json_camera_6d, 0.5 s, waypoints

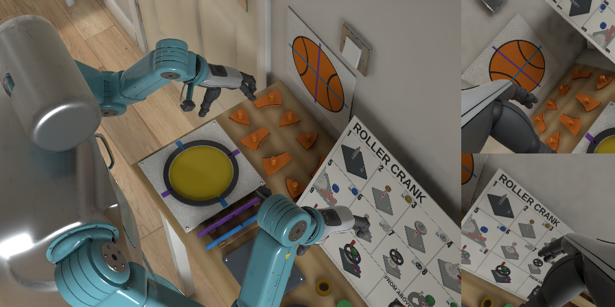R 187 162 1449, 5 52 85, 93 -34 16, 96, tips 15 -12 123, 21 106 124, 4 106 125. L -7 -110 1703, 4 51 86, -93 34 -16, 96, tips 15 12 123, 21 -106 124, 4 -106 125. Camera 1576, -4 -52 -86
{"right": {"position": [0.187, 0.162, 1.449], "rotation": [-0.374, -0.785, 0.494, 0.926, -0.342, 0.158], "gripper": 0.096, "thumb": [0.015, -0.012, 0.123], "index": [0.021, 0.106, 0.124], "middle": [0.004, 0.106, 0.125]}, "left": {"position": [-0.007, -0.110, 1.703], "rotation": [0.375, 0.786, -0.491, -0.926, 0.342, -0.160], "gripper": 0.096, "thumb": [0.015, 0.012, 0.123], "index": [0.021, -0.106, 0.124], "middle": [0.004, -0.106, 0.125]}}

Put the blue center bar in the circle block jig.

{"right": {"position": [0.186, 0.167, 1.458], "rotation": [-0.375, -0.785, 0.494, 0.926, -0.343, 0.158], "gripper": 0.096, "thumb": [0.015, -0.012, 0.123], "index": [0.021, 0.106, 0.124], "middle": [0.004, 0.106, 0.125]}, "left": {"position": [-0.007, -0.105, 1.712], "rotation": [0.375, 0.785, -0.493, -0.926, 0.341, -0.160], "gripper": 0.096, "thumb": [0.015, 0.012, 0.123], "index": [0.021, -0.106, 0.124], "middle": [0.004, -0.106, 0.125]}}
